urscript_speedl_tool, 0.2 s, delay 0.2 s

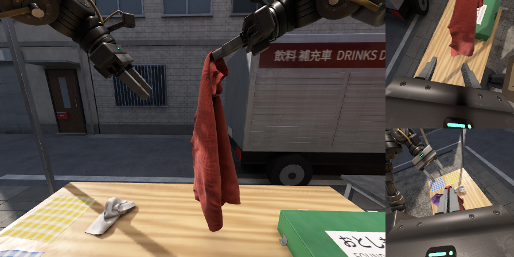R 65 -94 406, -87 45 21, 24 1 97, 3. L -127 -4 394, 60 75 28, 15 23 -96, 59. Base. Head 0 14. Camera 1381, 0 24 97, 100 0 0

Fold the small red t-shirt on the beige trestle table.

speedl(in_tool([0.000, 0.000, 0.000, 0.00, 0.00, 0.00]), a=5) # right
rq_move(243) # right
speedl(in_tool([-0.081, 0.022, 0.000, -0.02, 0.26, -0.15]), a=5) # left
rq_move(117) # left
set_base([0.000, 0.000, 0.00])
set_head([0.00, 0.00])
